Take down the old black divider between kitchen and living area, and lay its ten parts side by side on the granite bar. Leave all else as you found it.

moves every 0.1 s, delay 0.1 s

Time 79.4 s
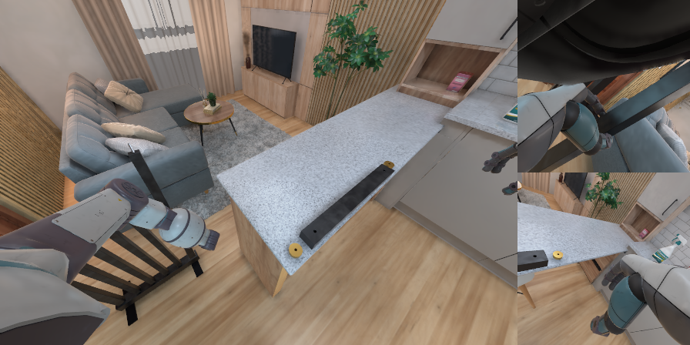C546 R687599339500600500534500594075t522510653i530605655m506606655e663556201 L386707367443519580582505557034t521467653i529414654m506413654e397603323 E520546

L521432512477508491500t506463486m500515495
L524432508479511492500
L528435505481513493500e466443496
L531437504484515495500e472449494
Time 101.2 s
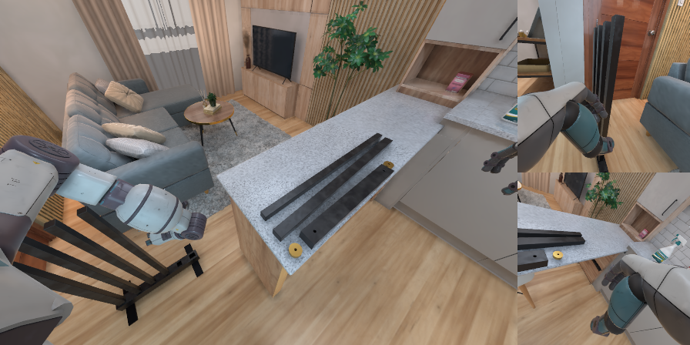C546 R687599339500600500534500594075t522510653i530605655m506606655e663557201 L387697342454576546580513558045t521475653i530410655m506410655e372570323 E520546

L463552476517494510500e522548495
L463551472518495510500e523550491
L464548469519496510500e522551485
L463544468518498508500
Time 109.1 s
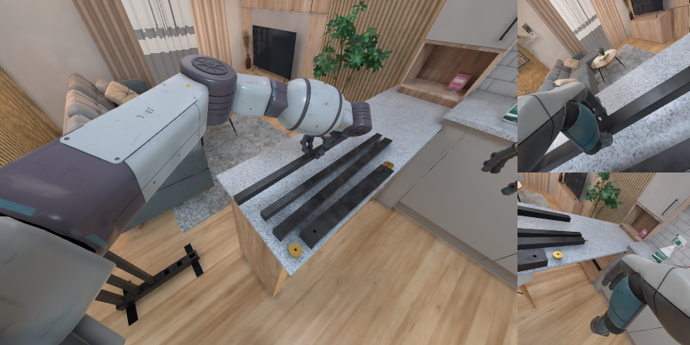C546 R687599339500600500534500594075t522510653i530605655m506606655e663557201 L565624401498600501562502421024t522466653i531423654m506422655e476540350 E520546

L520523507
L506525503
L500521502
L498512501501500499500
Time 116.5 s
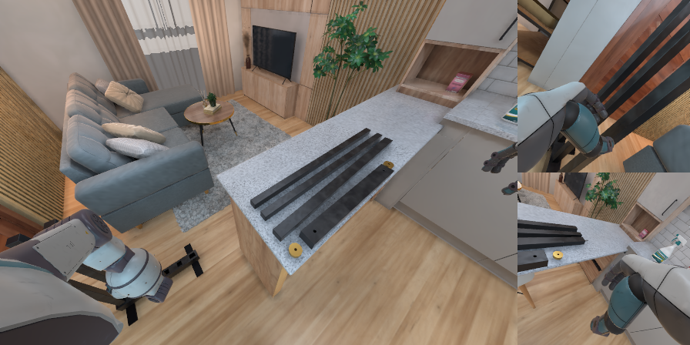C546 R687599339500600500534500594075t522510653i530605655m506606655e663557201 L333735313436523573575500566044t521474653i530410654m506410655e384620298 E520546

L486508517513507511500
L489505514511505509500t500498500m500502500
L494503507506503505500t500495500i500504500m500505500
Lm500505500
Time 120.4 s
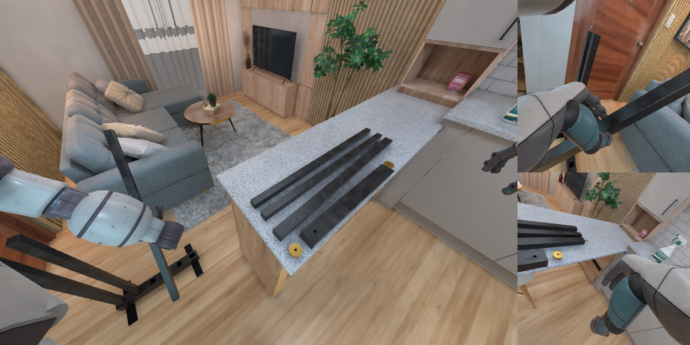C546 R687599339500600500534500594075t522510653i530605655m506606655e663557201 L380672346468567567591501542024t521464653i531421654m506420654e351557305 E520546

L545452522487518495500
L546455522489520498500
L548457521491522500500
L548459521492523502500e503488505
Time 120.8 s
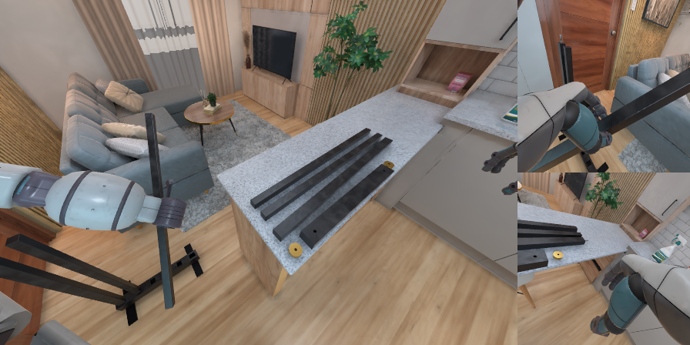C546 R687599339500600500534500594075t522510653i530605655m506606655e664557201 L397656353486579560598502520024t521464653i531421654m506420654e347551301 E520546

L550460521492524504500
L552462522493525506500
L553465522494524508500
L555468522494523509500
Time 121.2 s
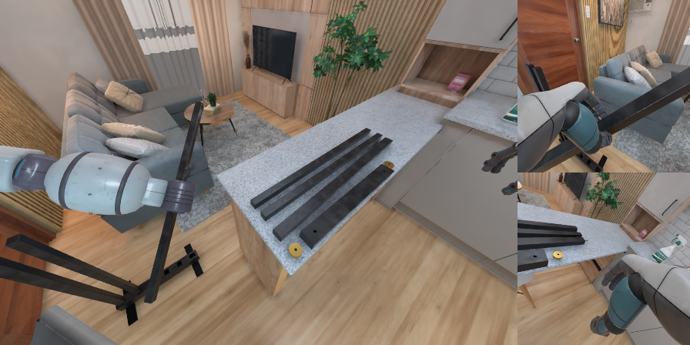C546 R687599339500600500534500594075t522510653i530605655m506606655e664557201 L422639363500586551597511481024t521464653i531421654m506420654e352546308 E520546

L557470522494522509500e529488534
L558472523494520509500e536486538
L559474523493518509500e539483539
L560477523493516508500e543485538
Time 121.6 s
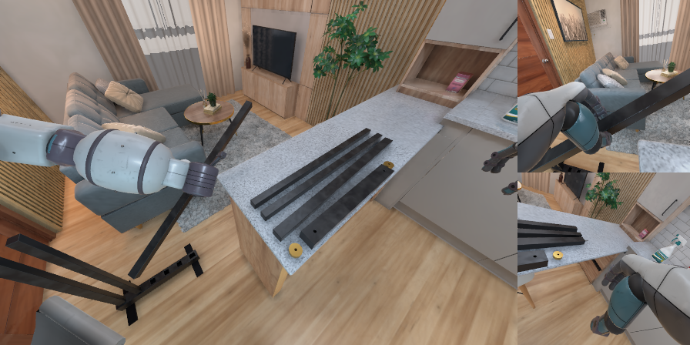C546 R687599339500600500534500594075t522510653i530605655m506606655e663557201 L446628372501591541585520452024t521464653i531421654m506420654e366541323 E520546

L561479524493515507500e548481537
L561483523493513507500e554477537
L562484524493511506500t505464486
L562487524492508504500
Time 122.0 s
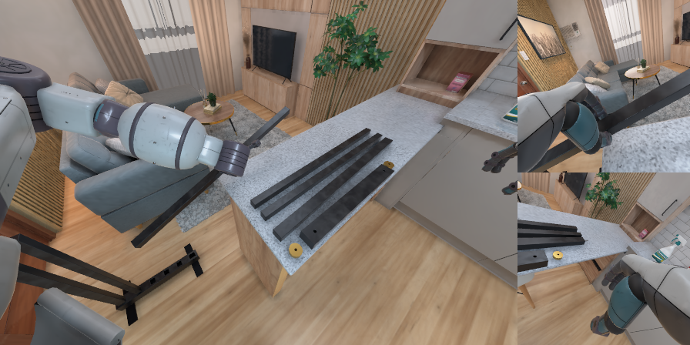C546 R687599339500600500534500594075t522510653i530605655m506606655e664556201 L468621380499594533574523437024t521464653i531421654m506420654e382534335 E520546

L563488525492507503500
L563491524493506502500
L563493524493505501500e556494519
L562496525493504500500e557496516
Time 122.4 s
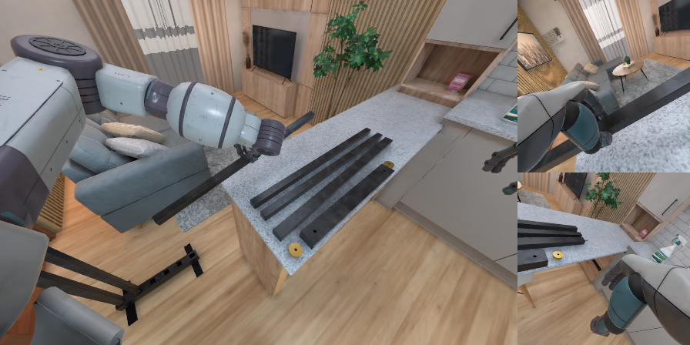C546 R687599339500600500534500594075t522510653i530605655m506606655e663557201 L498618391496598520566518427024t522465653i531421654m506420654e412530348 E520546

L563497526493503500500
L562502524494503499500
L562502525494502498500
L561504525495502498500
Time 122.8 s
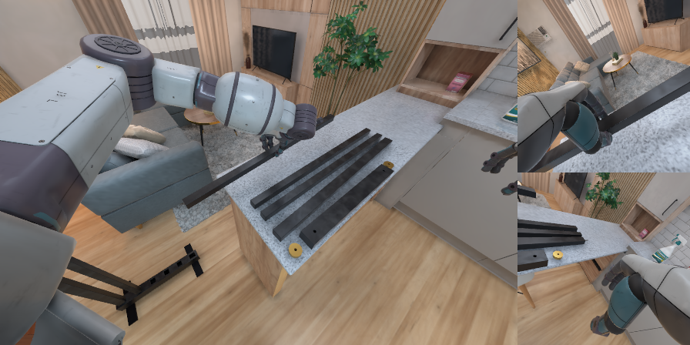C546 R687600339500600500534500594075t522510653i530605655m506606655e663557201 L521618400497599511563511423024t522465653i531421654m506420654e430530352 E520546

L561506526495502498500
L561510525496501498500
L561512526496501498500
L558515524
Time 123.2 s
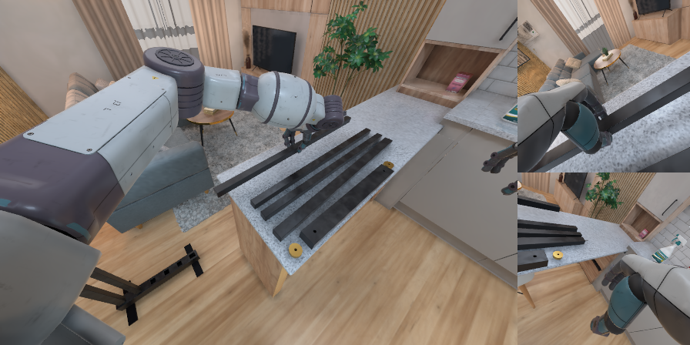C546 R687599340500600500534500594075t522510653i530605655m506606655e663557201 L546622410499600502562502422024t522465653i531421654m506420654e456536353 E520546

L551517522499501498500e558526489
L534521515
L517523509501500499500
L505522504
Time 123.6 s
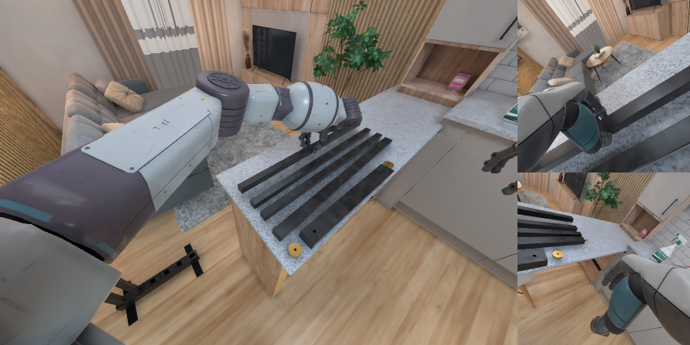C546 R687599339500600500534500594075t522510653i530605655m506606655e663557201 L565631417499600498561499421024t522465653i531421654m506420654e482547348 E520546

L500520501
L497512501
hold
hold
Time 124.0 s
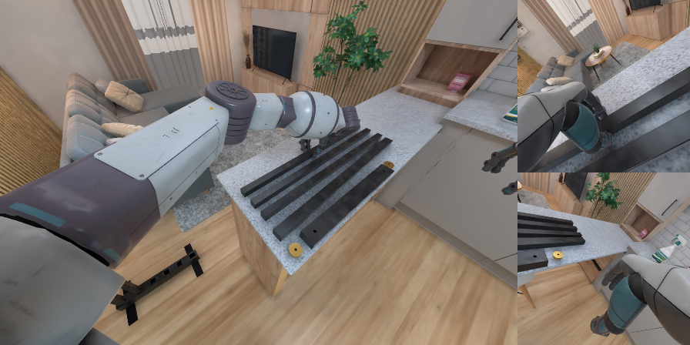C546 R687599340500600500534500594075t522510653i530605655m506606655e663557201 L566635418500600499561500421024t522465653i531421654m506421654e483550347 E520546

hold
L499504501t503472491i499518494m500510496
Lt501490498i500506499m500504499
Lt500501500i500499500m500499500
hold
Li500499500m500499500
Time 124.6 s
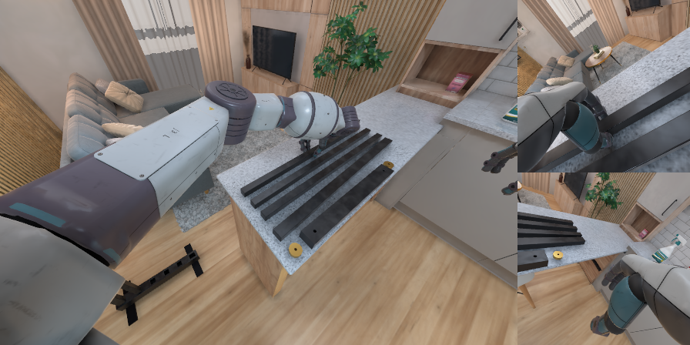C546 R687599339500600500534500594075t522510653i530605655m506606655e663557201 L566636418500600500561500421028t522467653i531420654m506419654e483550347 E520546

Lt500500499i500499500m500499500
Lt500502500i500497500m500497500
L499500500t500504500i500494500m500495500
hold
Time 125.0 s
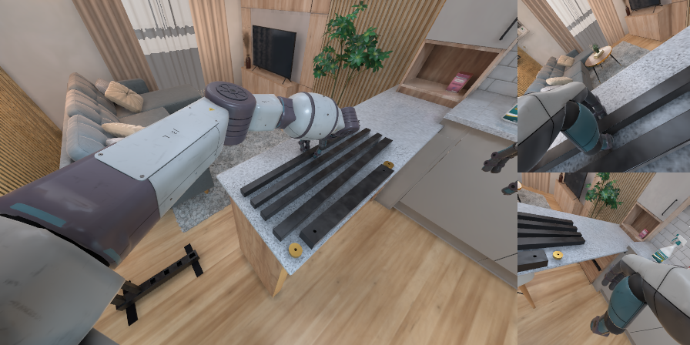C546 R687599339500600500534500594075t522510653i530605655m506606655e663557201 L566636418500600500561500421032t522469653i531417654m506416654e483550347 E520546

Lt500502500i499497500
L500498500t499500500
L500489500t500499500
L499479500t500502500i500497500m500497500
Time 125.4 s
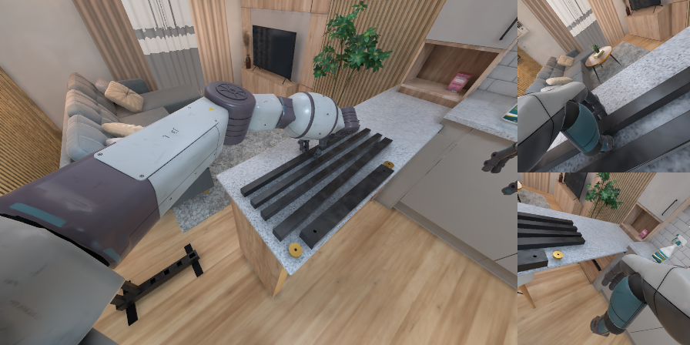C546 R687599339500600500534500594075t522510653i530605655m506606655e663557201 L566636418500600500561500421037t521471653i530414654m506414654e483550347 E520546

L492472497t500503500i500496500m500496500
L482472493
L466476486500499500500
L450482480501498499500
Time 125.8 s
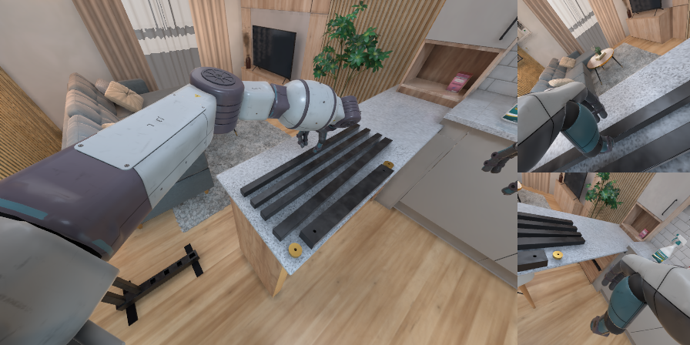C546 R687599339500600500534500594075t522510653i530605655m506606655e663557201 L559624415500600500562500421043t521474653i530410654m506410654e472542351 E520546

L440486477501497498500
L437489476501496498500
L437493475501496498500
L437496475500495499500
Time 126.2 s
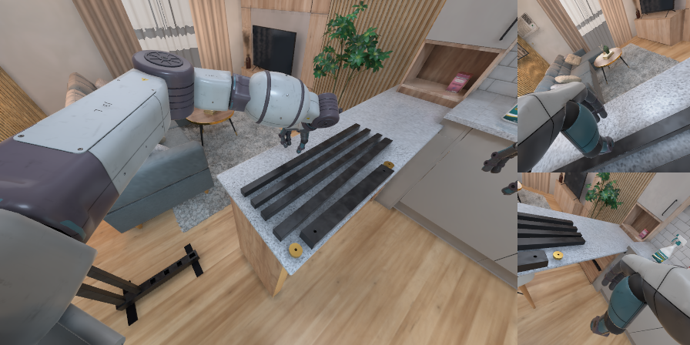C546 R687599339500600500534500594075t522510653i530605655m506606655e664557201 L534619405504600504565501424043t521474653i530410654m506410654e443536354 E520546

L437498475500494498500
L437499475501494498500
L436502475501494498500
L436504476501493498500
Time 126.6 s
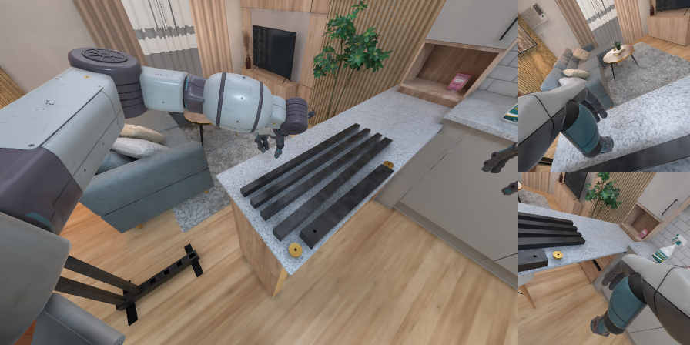C546 R687599339500600500534500594075t522510653i530605655m506606655e663557201 L511618397507600507570501429043t521474653i530410654m506410654e422535351 E520546

L436507476501492498500
L437508476501491498500e444502478
L437510476502490498500
L438512476502490498500
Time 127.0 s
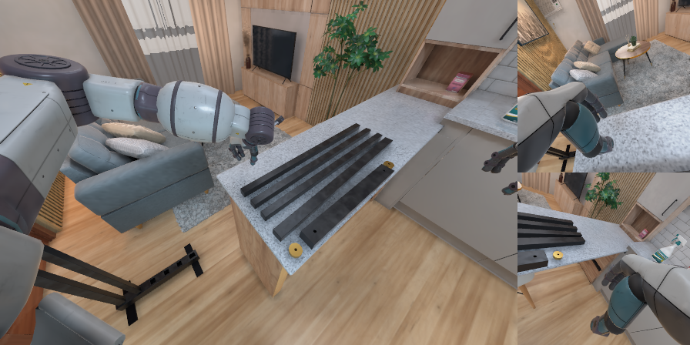C546 R687599339500600500534500594075t522510653i530605655m506606655e663556201 L486620387510599511578500437043t521474653i530410654m506410654e397536343 E520546

L438514475501489499500
L439516476501487499500
L440518476502486499500e456506468
L441519476502485499500
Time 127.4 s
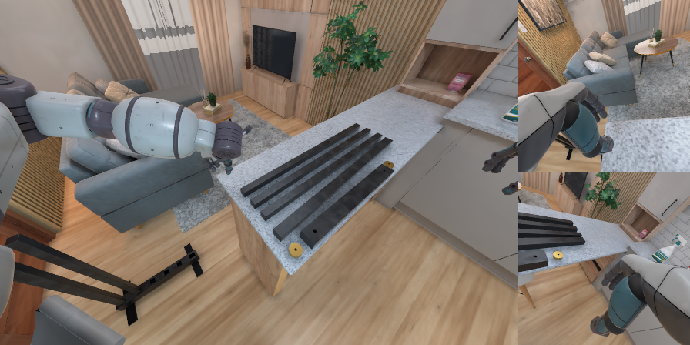C546 R687599339500600500534500594075t522510653i530605655m506606655e664557201 L460626377510598516587499451043t521474653i530410654m506410654e376539331 E520546

L442521476502484500500
L442524476502483501500
L444525477502483501500
L445527477502482501500
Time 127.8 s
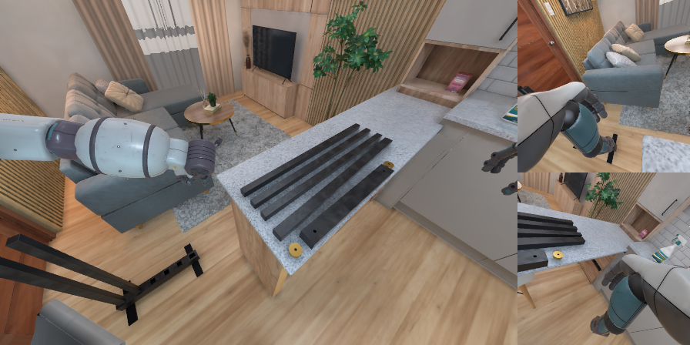C546 R687599339500600500534500594075t522510653i530605655m506606655e663557201 L435635368507597522596500472043t521474653i530410654m506410654e360543317 E520546

L446528477503481502500
L447529476503480503500
L448531476504480504500e488505483
L449533476504480505500
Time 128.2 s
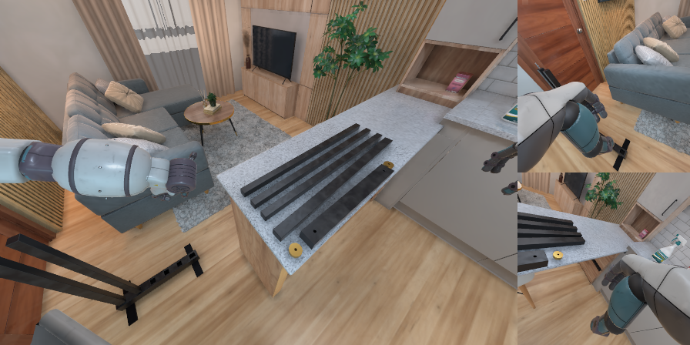C546 R687599339500600500534500594075t522510653i530605655m506606655e663557201 L412647358498596527600502500043t521474653i530410654m506410654e350547306 E520546

L451535476505481506500
L452537475505481507500
L454538475506482507500
L455539475508483508500
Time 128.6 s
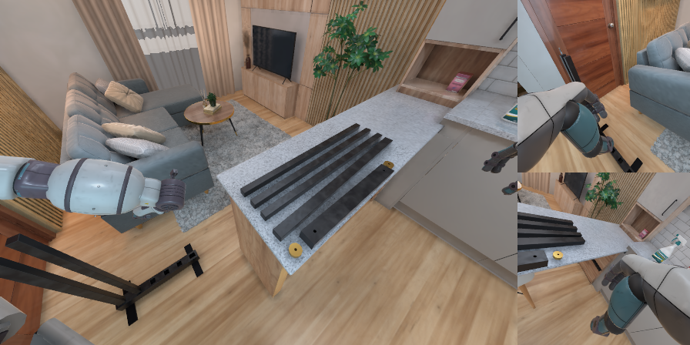C546 R687599339500600500534500594075t522510653i530605655m506606655e663557201 L388664347480593532595510530043t521474653i530410654m506410654e347551300 E520546

L456540474509485509500e505513505
L458541473510486509500e508515508
L459542472511487509500e510519509
L459544470512489509500e512524510
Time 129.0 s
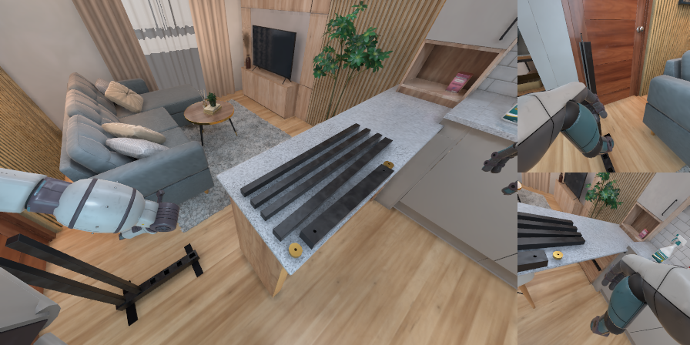C546 R687599340500600500534500594075t522510653i530605655m506606655e663557201 L370681336462584539585515551043t521474653i530410654m506410654e349558303 E520546

L459544470513491510500
L461544469514492510500
L462544468515493509500
L463545466516495509500
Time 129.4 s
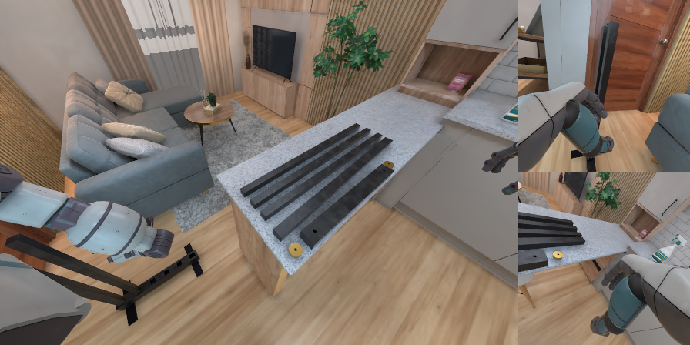C546 R687599339500600500534500594075t522510653i530605655m506606655e663557201 L354696326448570549577515562043t521474653i530410654m506410654e354567306 E520546

L463545465517496509500
L464545464517497508500e522548497
L463544463516498506500e521548492
L464542462514499505500
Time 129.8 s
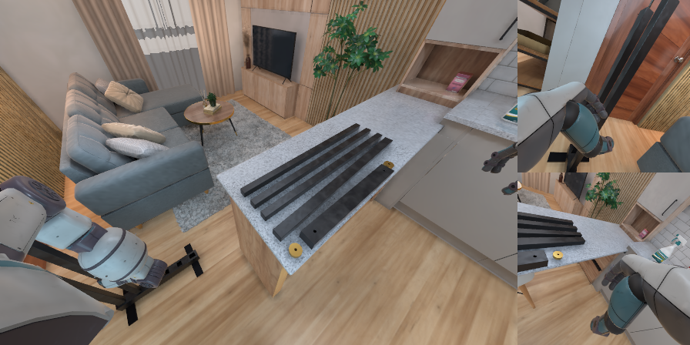C546 R687599339500600500534500594075t522510653i530605655m506606655e663557201 L338715312438549561573507568043t521474653i530410654m506410654e362586306 E520546

L464539463511499504500
L466535467508499503500
L472526477505499501500
L479518487
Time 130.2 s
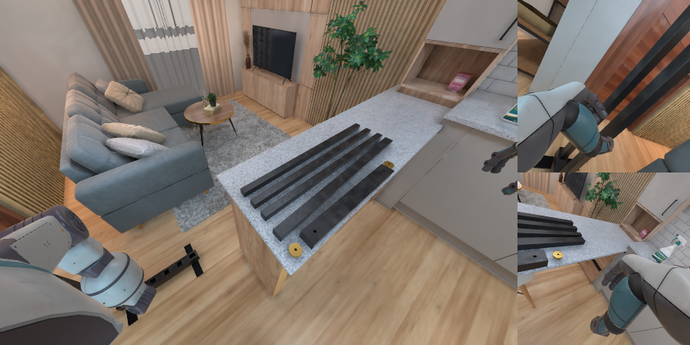C546 R687599339500600500534500594075t522510653i530605655m506606655e663557201 L323730298435534568572500569043t521474653i530410654m506410654e370606298 E520546

L489509496
hold
hold
hold
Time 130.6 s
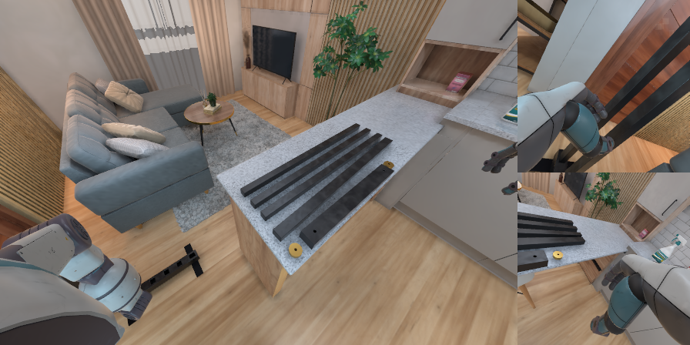C546 R687599339500600500534500594075t522510653i530605655m506606655e663557201 L319733296435534568572499570043t521474653i530410654m506410654e371610295 E520546

L494505507504502505500
L488510514509505509500
L486513518513507511500
L484511519514507512500
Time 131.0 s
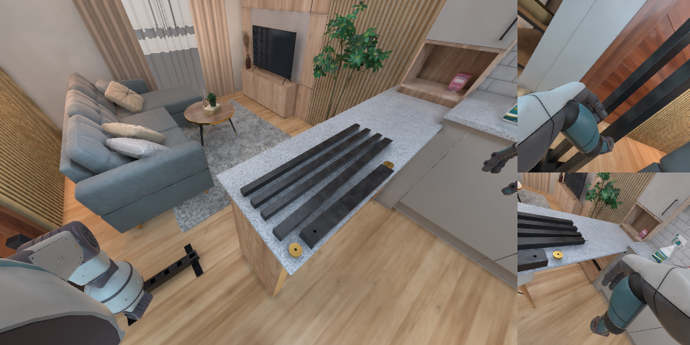C546 R687599339500600500534500594075t522510653i530605655m506606655e663557201 L316735300436523573575500566043t521474653i530410654m506410654e375616293 E520546

L486509517513507511500
L489506513510506509500t500498500m500501500
L495503507506503505500t500495500i500503500m500505500
Lt500495500
